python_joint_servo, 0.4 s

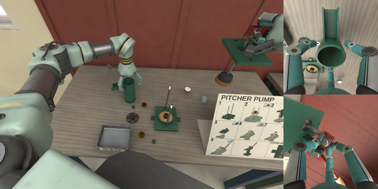R joints 77 33 -48 124 63 -100 82, 608 -93 516, 92 32 -24, 22 8 97, 13, tips 0 -33 148, 3 -2 143, -7 -2 142. L joints 78 46 -87 76 -127 99 51, 572 348 131, 0 0 -100, 63 78 0, 83, tips 0 49 146, 43 -25 147, -43 -25 147. Torso joints 459. Base. Head 26 48. Camera 102 35 672, 60 29 -75, 44 -90 0
right.servo_j([1.344, 0.569, -0.838, 2.170, 1.107, -1.749, 1.434])
right.gripper.move(0.013)
right.move_thumb(0.000, -0.033, 0.148)
right.move_index(0.003, -0.002, 0.143)
right.move_middle(-0.007, -0.002, 0.142)
left.servo_j([1.368, 0.802, -1.519, 1.322, -2.223, 1.732, 0.884])
left.gripper.move(0.083)
left.move_thumb(0.000, 0.049, 0.146)
left.move_index(0.043, -0.025, 0.147)
left.move_middle(-0.043, -0.025, 0.147)
torso.move(0.459)
base.move(0.000, 0.000, 0.000)
head.move(0.454, 0.837)

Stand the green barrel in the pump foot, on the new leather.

right.servo_j([1.353, 0.569, -0.835, 2.174, 1.117, -1.759, 1.440])
right.gripper.move(0.026)
right.move_thumb(0.000, 0.005, 0.128)
right.move_index(-0.027, -0.015, 0.113)
right.move_middle(0.023, -0.013, 0.116)
left.servo_j([1.367, 0.806, -1.518, 1.327, -2.223, 1.730, 0.886])
left.gripper.move(0.060)
left.move_thumb(0.000, 0.037, 0.146)
left.move_index(0.033, -0.019, 0.146)
left.move_middle(-0.033, -0.019, 0.147)
